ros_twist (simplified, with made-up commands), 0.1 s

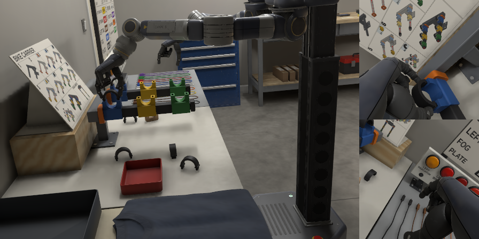R 509 -221 220, 19 8 -98, 98 1 19, 49, tips 15 3 124, 15 90 126, 6 44 74, -10 40 66, -21 40 59. L 724 257 220, -2 26 -97, -100 1 2, 33, tips 16 -12 124, 16 -77 125, 6 -45 62, -10 -43 56, -22 -42 51. Base. Camera 510 1534 560, -2 -94 -34, -100 5 -8

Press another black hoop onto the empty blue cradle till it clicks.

right_twist: {linear: {x: 0.000, y: 0.000, z: 0.000}, angular: {x: 0.00, y: 0.00, z: 0.00}}
right_gripper: {position: 0.049}
right_thumb: {thumb_x: 0.000, thumb_y: 0.000, thumb_z: 0.000}
right_index: {index_x: 0.000, index_y: 0.000, index_z: 0.000}
right_middle: {middle_x: 0.000, middle_y: 0.000, middle_z: 0.000}
right_ring: {ring_x: 0.000, ring_y: 0.000, ring_z: 0.000}
right_little: {little_x: 0.000, little_y: 0.000, little_z: 0.000}
left_twist: {linear: {x: -0.003, y: -0.005, z: -0.002}, angular: {x: 0.00, y: 0.00, z: 0.00}}
left_gripper: {position: 0.018}
left_thumb: {thumb_x: 0.000, thumb_y: 0.000, thumb_z: 0.000}
left_index: {index_x: 0.000, index_y: 0.000, index_z: 0.000}
left_middle: {middle_x: 0.000, middle_y: 0.000, middle_z: 0.000}
left_ring: {ring_x: 0.000, ring_y: 0.000, ring_z: 0.000}
left_little: {little_x: 0.000, little_y: 0.000, little_z: 0.000}
cmd_vel: {linear: {x: 0.000, y: 0.000}, angular: {z: 0.00}}
